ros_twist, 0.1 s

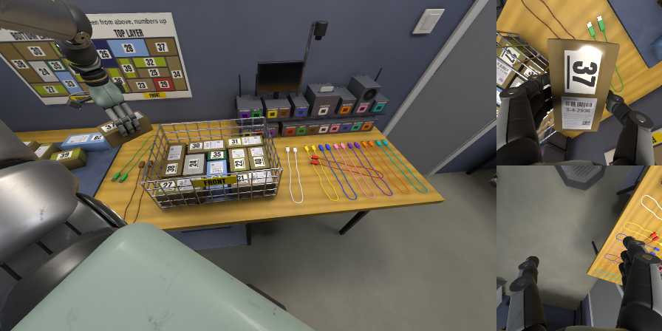R 438 -304 395, 0 0 -100, 48 88 0, 126, tips 0 -75 145, 23 74 147, 0 74 147, -23 74 147. L 370 671 240, 0 0 -100, 23 97 0, 72, tips 0 45 145, 23 -45 147, 0 -45 146, -23 -44 147. Base. Head 29 49. Camera 122 39 614, 58 32 -75, 48 -88 0

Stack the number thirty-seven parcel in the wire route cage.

right_twist: {linear: {x: 0.000, y: 0.000, z: 0.000}, angular: {x: 0.00, y: 0.00, z: 0.00}}
right_gripper: {position: 0.126}
right_thumb: {thumb_x: 0.000, thumb_y: 0.000, thumb_z: 0.000}
right_index: {index_x: 0.000, index_y: 0.000, index_z: 0.000}
right_middle: {middle_x: 0.000, middle_y: 0.000, middle_z: 0.000}
right_ring: {ring_x: 0.000, ring_y: 0.000, ring_z: 0.000}
left_twist: {linear: {x: 0.000, y: 0.000, z: 0.000}, angular: {x: 0.00, y: 0.00, z: 0.00}}
left_gripper: {position: 0.057}
left_thumb: {thumb_x: 0.000, thumb_y: 0.000, thumb_z: 0.000}
left_index: {index_x: 0.000, index_y: 0.000, index_z: 0.000}
left_middle: {middle_x: 0.000, middle_y: 0.000, middle_z: 0.000}
left_ring: {ring_x: 0.000, ring_y: 0.000, ring_z: 0.000}
cmd_vel: {linear: {x: -0.002, y: 0.000}, angular: {z: -0.02}}
head: {pan: 0.00, tilt: 0.00}
